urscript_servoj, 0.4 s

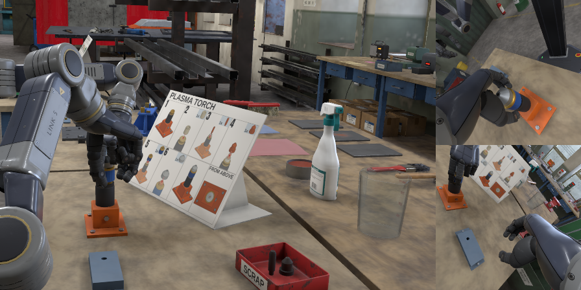R joints 60 66 -56 120 60 -96 27, 453 -221 218, 5 2 -100, 97 23 5, 31, tips 15 24 124, 23 69 125, 6 70 126, -10 40 66, -21 39 60. L joints 2 87 -79 20 113 -107 -113, 569 59 134, 0 0 -100, 73 69 0, 52, tips 15 -13 124, 24 -81 126, 5 -79 126, -10 -41 59, -22 -40 54. Torso joints 615. Base. Camera 26 -1096 527, 58 78 -25, 81 -59 4
servoj([1.0411, 1.1547, -0.9713, 2.0928, 1.0518, -1.6702, 0.4794]) # right
rq_move(173) # right
set_thumb([0.015, 0.024, 0.124]) # right
set_index([0.023, 0.069, 0.125]) # right
set_middle([0.006, 0.070, 0.126]) # right
set_ring([-0.010, 0.040, 0.066]) # right
set_little([-0.021, 0.039, 0.060]) # right
servoj([0.0300, 1.5169, -1.3840, 0.3504, 1.9657, -1.8714, -1.9779]) # left
rq_move(117) # left
set_thumb([0.015, -0.013, 0.124]) # left
set_index([0.024, -0.081, 0.126]) # left
set_middle([0.005, -0.079, 0.126]) # left
set_ring([-0.010, -0.041, 0.059]) # left
set_little([-0.022, -0.040, 0.054]) # left
set_torso([0.615])
set_base([0.000, 0.000, 0.0000])

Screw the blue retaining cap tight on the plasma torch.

servoj([1.0405, 1.1573, -0.9678, 2.0928, 1.0550, -1.6725, 0.4804]) # right
set_thumb([0.015, 0.023, 0.124]) # right
set_middle([0.006, 0.070, 0.125]) # right
set_little([-0.022, 0.039, 0.059]) # right
servoj([0.3167, 1.4717, -1.3897, 0.8267, 2.0006, -1.5047, -1.3815]) # left
rq_move(120) # left
set_thumb([0.015, -0.014, 0.124]) # left
set_index([0.024, -0.079, 0.126]) # left
set_middle([0.006, -0.080, 0.125]) # left
set_ring([-0.010, -0.040, 0.065]) # left
set_little([-0.021, -0.040, 0.057]) # left
set_torso([0.614])
set_base([0.000, 0.000, -0.0006])
